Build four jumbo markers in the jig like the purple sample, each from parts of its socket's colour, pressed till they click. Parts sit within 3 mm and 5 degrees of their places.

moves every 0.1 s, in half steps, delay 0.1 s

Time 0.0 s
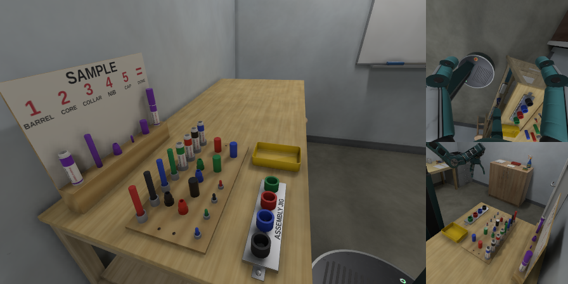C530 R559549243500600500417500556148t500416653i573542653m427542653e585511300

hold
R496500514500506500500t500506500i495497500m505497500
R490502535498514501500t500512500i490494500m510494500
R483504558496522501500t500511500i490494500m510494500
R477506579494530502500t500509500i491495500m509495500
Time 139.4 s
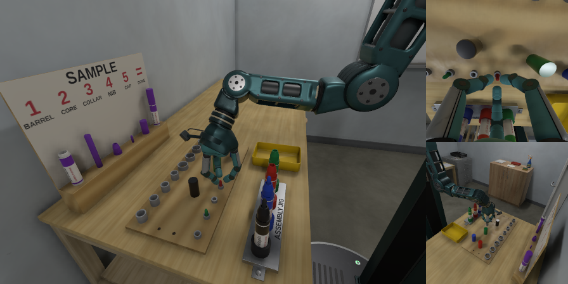C530 R498592359500600500574500567015t500484653i513508652m486508652e575532356

R500514500
R500504500
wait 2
Rt500505500i496498500m503498500
hold
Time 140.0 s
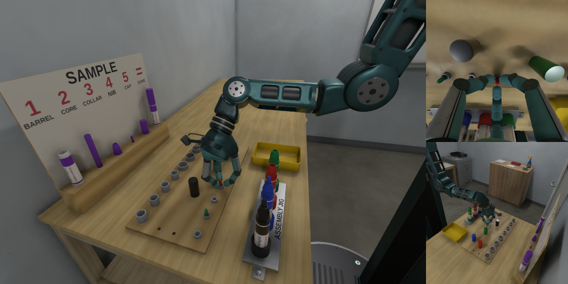C530 R498594359500600500574500567015t500484653i513508652m486508652e575532356

Rt500505500i496498500m504498500
Rt500505500i496498500m504498500
Rt500505500i496498500m504498500
Rt500501500i499500500m501500500
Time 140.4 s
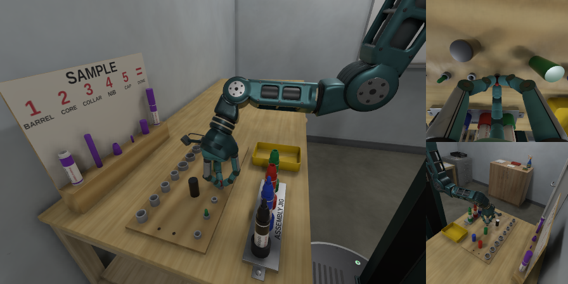C530 R498594359500600500574500567006t500489653i510506653m490506652e575532356

Rt500507495i491495494m509495494
Rt500514491i482490487m518490488
Rt500519488i476486482m523487483
Ri478487483
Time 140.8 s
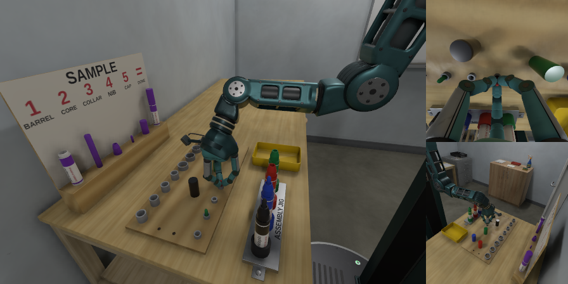C530 R498594359500600500574500567003t500491652i508505652m491505652e575532356

R500490500
R500472500
R508452495
R519434488
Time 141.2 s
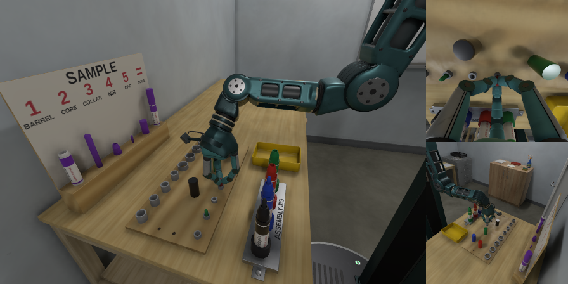C530 R498592359500600500574500567002t500491652i508505651m492505651e575532356

R532428481
R544428472
R555432467
R559434465
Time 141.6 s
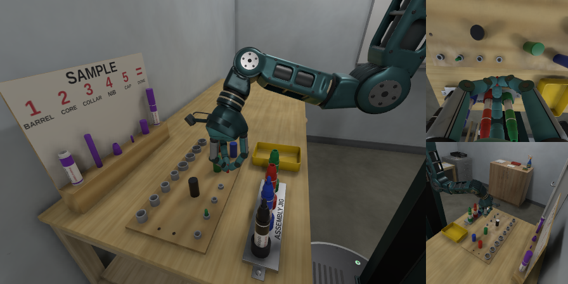C530 R504577355500600500574500567002t500491652i508505651m492505651e581533354

R561440462
R563444460
R561452462
R555466467
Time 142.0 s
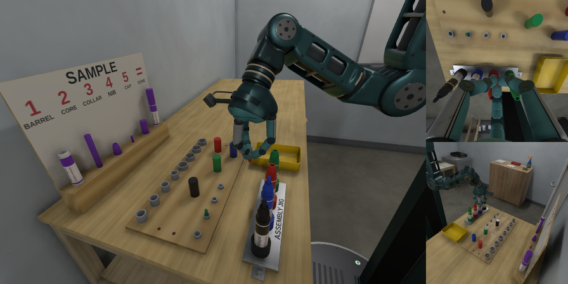C530 R518563347499600500574500567002t500491652i508505651m492505651e590534352

R542488474
R525508484
R511514493
hold
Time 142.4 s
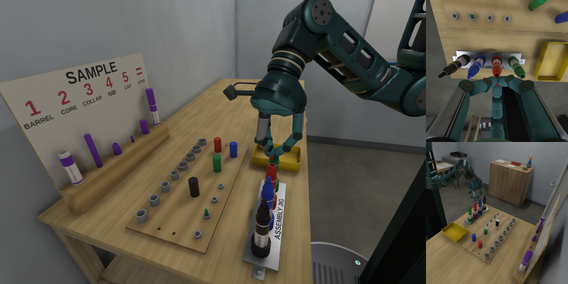C530 R527560341500600500574500567002t500491652i508505651m492505651e598534352

R500504500
hold
hold
hold
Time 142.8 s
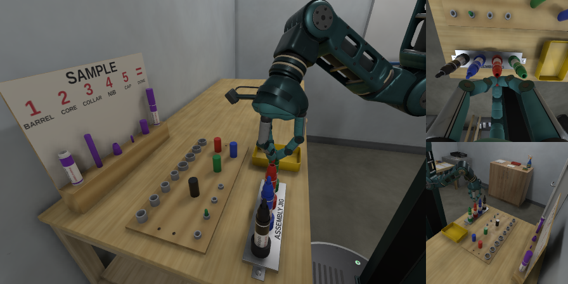C530 R528561341500600500574500567002t500491652i508505651m492505651e599534352

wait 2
R498502500
R498508500
R498512500
R500514500
R500516502
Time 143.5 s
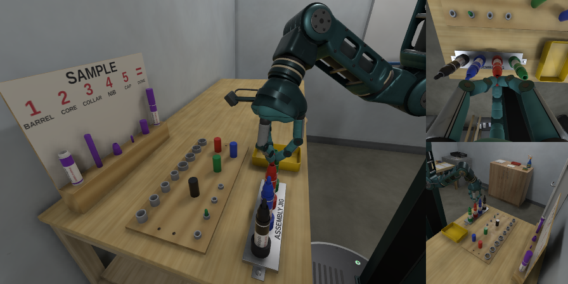C530 R527562341500600500574500567002t500491652i508505651m492505651e599534352

R500516502
R500514500
R500512500
R502514500
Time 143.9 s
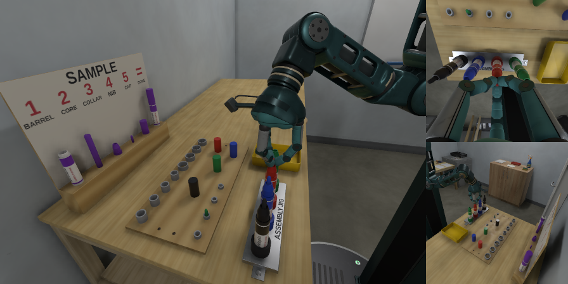C530 R527565341500600500574500567001t500492652i508505651m492505651e601534352

R502516500
R502516502
hold
hold
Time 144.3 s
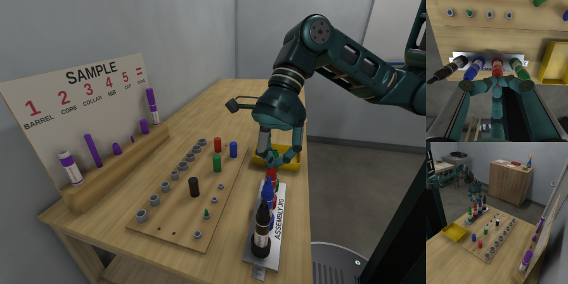C530 R527566341499600500574501567001t500492651i508505651m492505651e601534352

R502508500t500513493i483490489m516491490
R500502500t500505498i494496497m506497497
Rt500499500i501500500m499500500
Rt500499500
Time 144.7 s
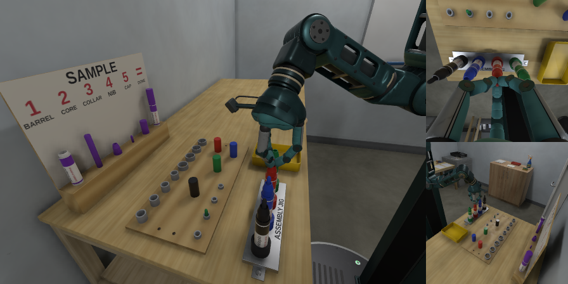C530 R527566341500600500574500567002t500491652i508505651m492505651e601534352

Rt500498499i501501499m499501499
Rt500498500i501501500m499501500
Rt500494500i505503500m495503500
R500500500t500492501i507504501m494504501
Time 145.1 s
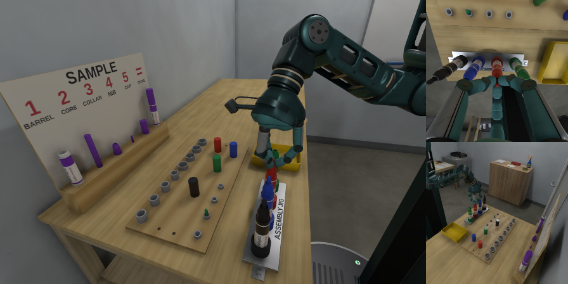C530 R527566341500600500574500567007t500489652i510506651m490506651e601534352

Rt500494500i505503501m495503501
hold
R500496500t500502500i499499500m501499501
R500478500t500504499i495497498m504497498
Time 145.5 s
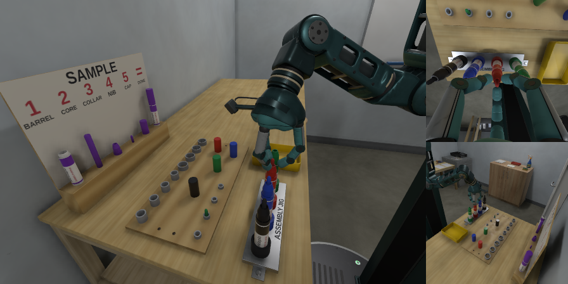C530 R527566341500600500574500567020t500481652i516509652m484509652e601534352

R498458500t500501500i499499500m501500500
R484452497t500504499i495497498m505497498
R465462493t500509496i488493494m512493494
R443492489t500501499i498499499m502499499
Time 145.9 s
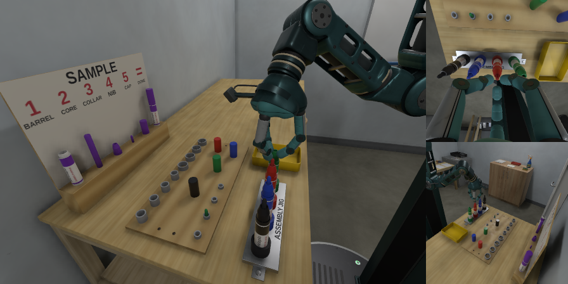C530 R526559341500600500574500567014t500484652i513508651m487508651e596535352

R424522485t500496502i505503503m495503503
R414544484i507504504m493504504
R410556484
R414566484
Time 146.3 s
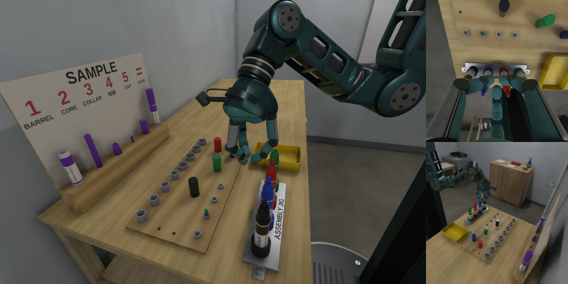C530 R511562338501600500574499567013t500484652i513507652m487507652e583534351

R418572485
R431576488
R445576489
R465566493
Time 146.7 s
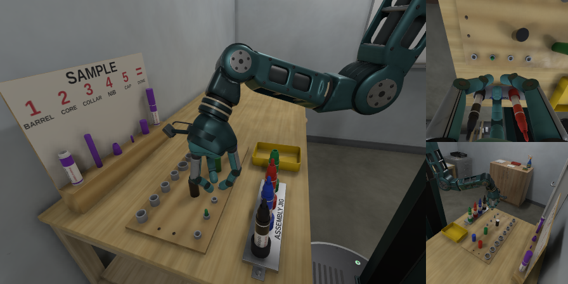C530 R493577335501600500574499567016t500484653i514508652m486508652e571531350

R484550497
R496528498
hold
hold
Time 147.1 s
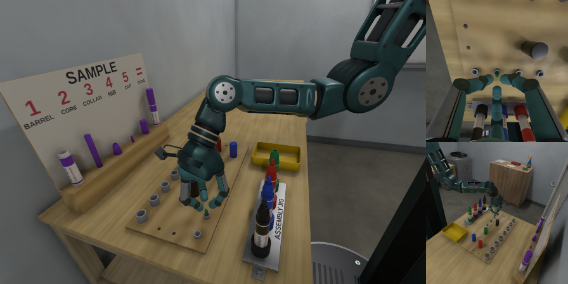C530 R488588334501600500574499567016t500484653i514508652m486508652e567530350

hold
R498514502
R498528502
R500530500
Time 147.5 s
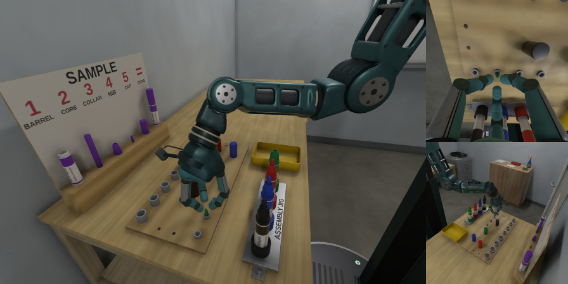C530 R488589334500600500574500567016t500484653i514508652m486508652e567530350

R500526500
R500516500
hold
hold
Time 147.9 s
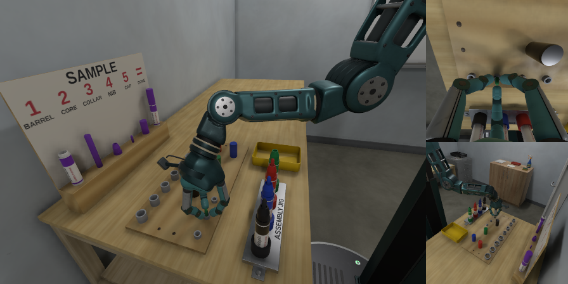C530 R488594334500600500574500567016t500484653i514508652m486508652e567530350

Rt500503500i498499500m502499500
Rt500505500i496497500m504498500
Rt500505500m504497500
Rt500505500i495497500m505497500
Rt500505500i495497500m505497500
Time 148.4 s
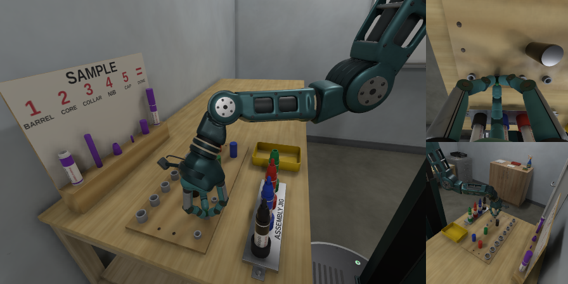C530 R488594334500600500574500567007t500488653i510506653m489506653e567530350

Rt500501500i499499500m501499500
Rt500507496i490494494m509495494
Rt500514491i482489487m518490487
R500496500t500519488i476486481m524486482
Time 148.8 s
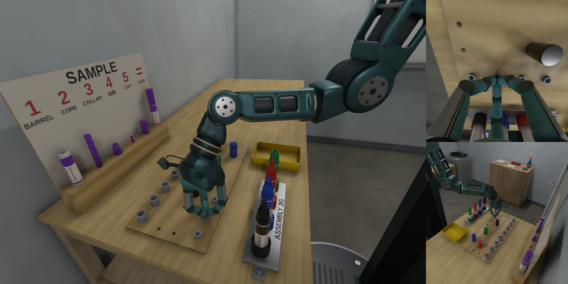C530 R488594334500600500574500567003t500490653i509505653m491505652e567530350

R502478500i477487482m523487483
R508456503
R529438513i478487483
R551428526
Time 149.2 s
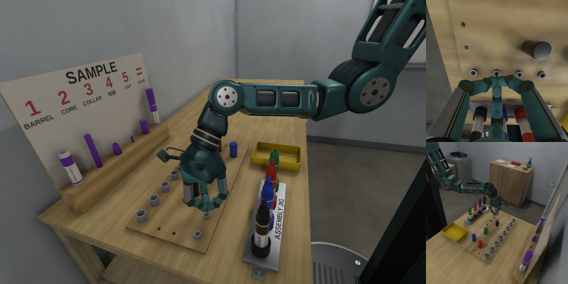C530 R490588334500600500574500567001t500491652i508504652m492505652e568530350

R567430534
R578436539
R584440541
R584444541
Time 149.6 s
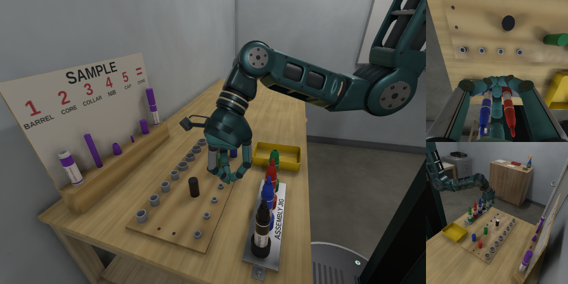C530 R505573342499600500574501567001t500491652i508504652m492505652e580533352

R584444541
R584446543
R582458541
R576472535
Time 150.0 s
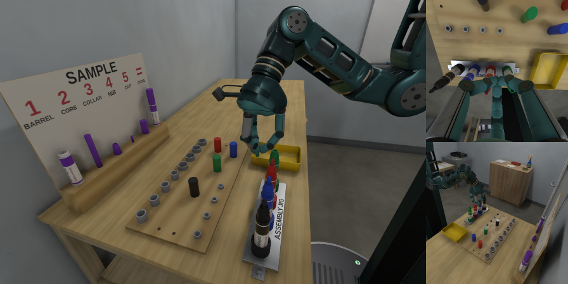C530 R523561351499600500574501567001t500491652i508504652m492505652e592535352

R553496525
R530514515
R512514505
R502506502
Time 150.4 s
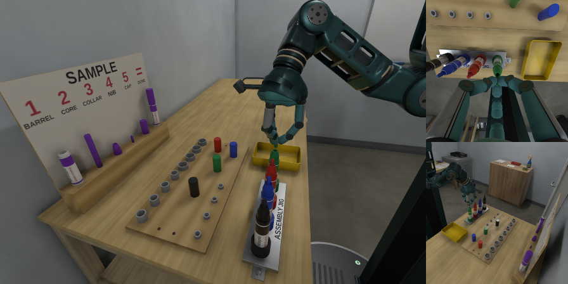C530 R533561355500600500574500567001t500491652i508504652m492505652e601534350

hold
hold
hold
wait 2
R498504500
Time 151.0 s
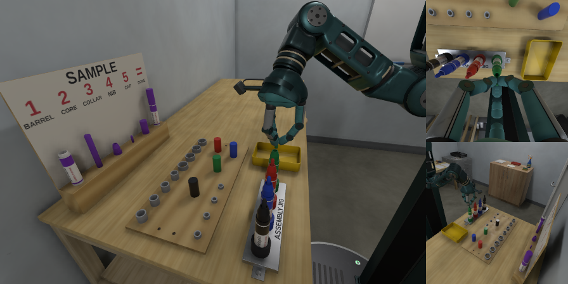C530 R533561355500600500574500567001t500491652i508504652m492505652e602534350

R498508500
R500512500
R500514500
R500514500
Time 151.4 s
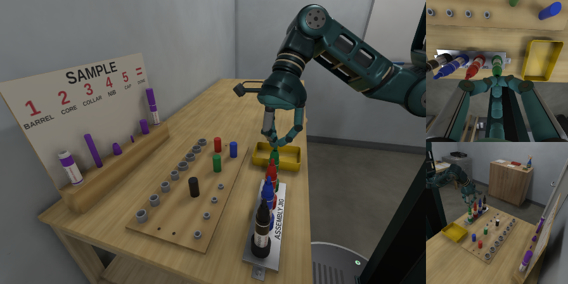C530 R533563355500600500574500567001t500491652i508504652m492505652e602534349

R500516500
R500516500
R500512500
R502514500
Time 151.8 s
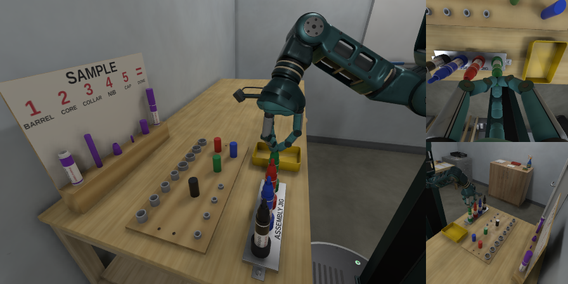C530 R533565355500600500574500567001t500491652i508504652m492505652e603534349

R502518500
hold
hold
R502508500t500513493i483490489m517490489
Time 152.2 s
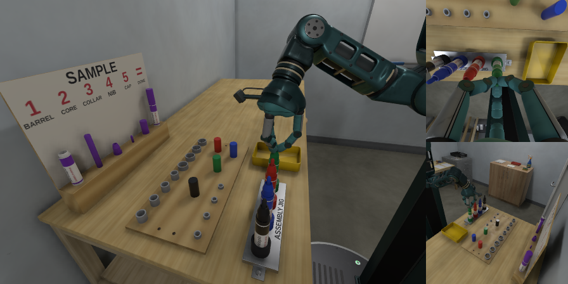C530 R533566355499600500574501567001t500491651i508504651m492504651e604534349

R502502500t500505498i494496497m506496497
R500502500t500499500i501500500m499500500
hold
Rt500498499i501501499m499501499
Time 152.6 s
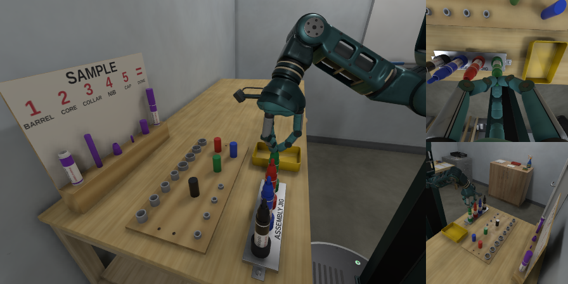C530 R533566356500600500574500567004t500490652i509505652m491505652e604534349

Rt500498500i501501500m498501500
Rt500494500i505503500m495503500
Rt500493500i506504500m494503500
Rt500495501m495503501
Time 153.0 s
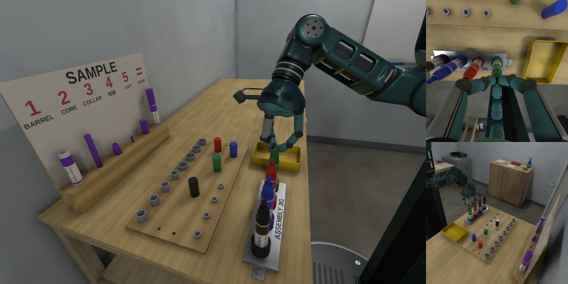C530 R533566356500600500574500567009t500487652i511506652m489506652e604534349

Ri503502501
R500496500t500496501i503502501m496502501
R496480500t500494500i505503501m494503500
R490464501t500494500i505503500
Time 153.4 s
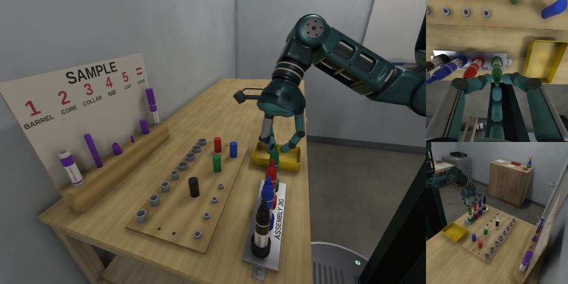C530 R533566355500600500574500567021t500481653i517510652m484509652e604534349

R472460501
R454466498
R432486498
R417508497
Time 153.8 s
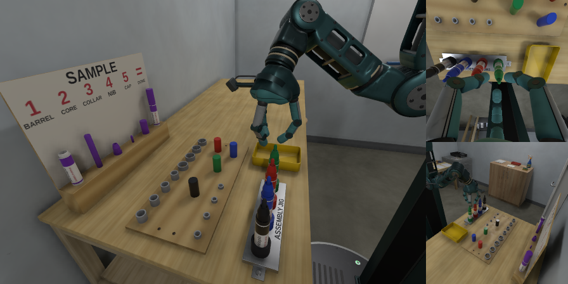C530 R527558355500600500574500567033t500475653i521512652m479512652e595535352

R411526496
R411536496
R413542498
R413544498
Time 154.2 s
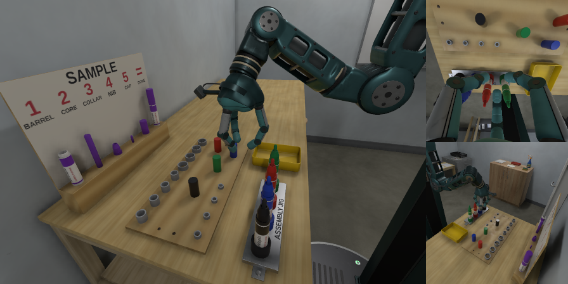C530 R509563355501600500574499567033t500475653i522512652m479512652e580533355

R413546498
R415546498
R424548499
R436546498
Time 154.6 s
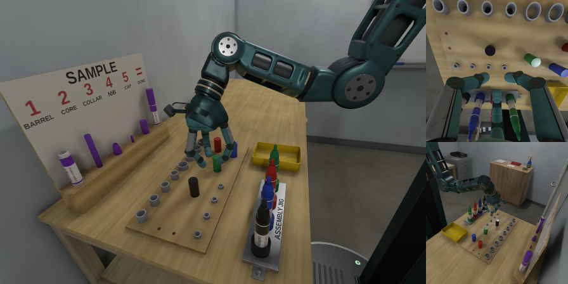C530 R490572354501600500574499567033t500475653i522512652m479512652e566530356

R458540500
R478532500
R492518501
hold
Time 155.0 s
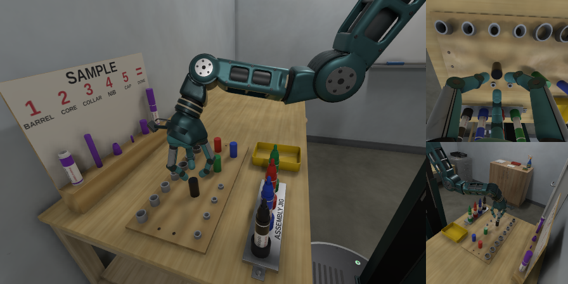C530 R480581354501600500574499567033t500475653i522512652m479512652e558526357

hold
R500518500
R500534500
R500538500
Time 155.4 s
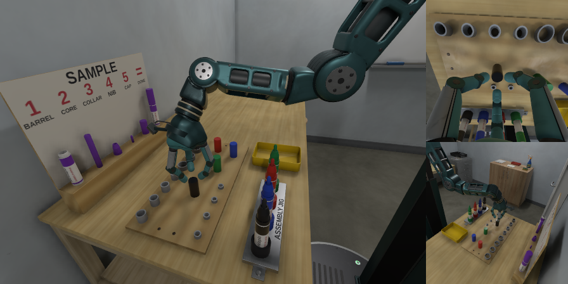C530 R479583354500600500574500567033t500475653i522512652m479512652e558526357

R500532502
R500518502
hold
hold
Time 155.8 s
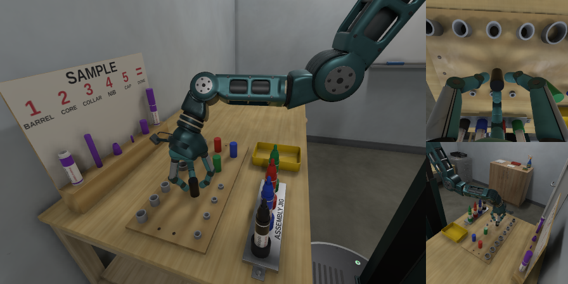C530 R479590354500600500574500567033t500475653i522512652m479512652e558526357

Rt500503500i498499500m502499500
Rt500506500i496498500m504498500
hold
Rt500506500i496498500m504498500
Rt500506500i496498500m504498500
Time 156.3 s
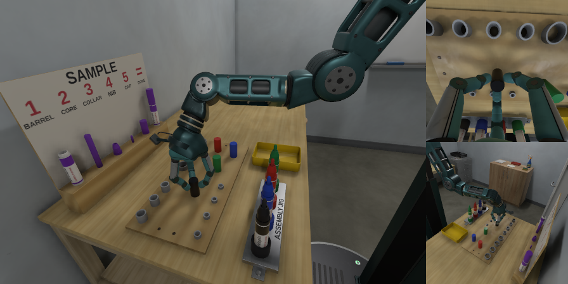C530 R479590354500600500574500567026t500480653i519511652m481511652e558526357

Rt500506497i493496497m507496497
Rt500518490i477487486m523487486
Rt500529480i464480471m535480471
R500498500t500532478i462478466m538478466
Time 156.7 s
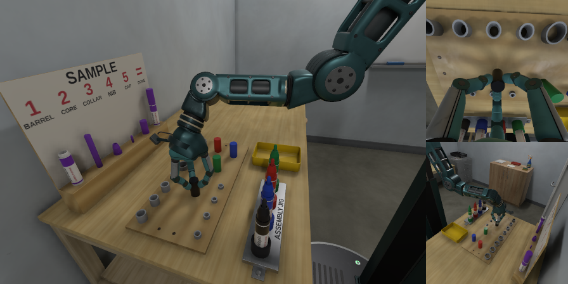C530 R479590354500600500574500567021t500483652i517510652m483510652e558526357

R504480496t500531479i462478467m537479467
R509458491i463479468m537479468
R520440478i463479468
R533430461500498500500
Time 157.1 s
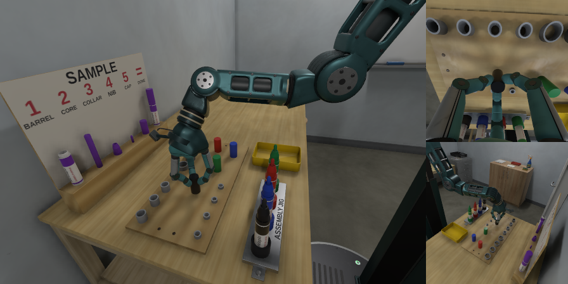C530 R481584353500600500574500567019t500484651i516509651m484509651e560527356

R545432448
R553436441500496500500
R556440437
R556444435500498498500
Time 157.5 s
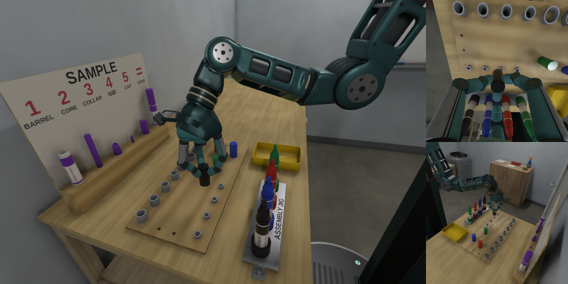C530 R489571343499600500573500568019t500484651i516509651m484509651e567530353

R558446434500496498500
R558446432
R558448432500496498500
R558452434
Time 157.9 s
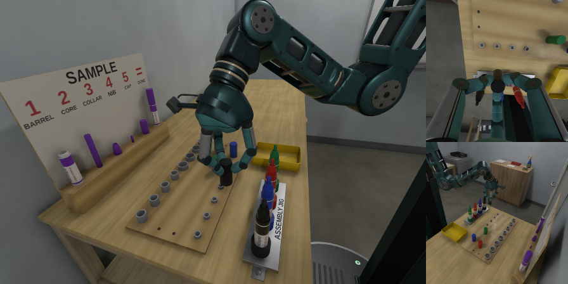C530 R502558328499600500571500570019t500484651i516509651m484509651e573532349

R555462439498498498500
R549476443498498498500
R535498461
R518514478500498500500
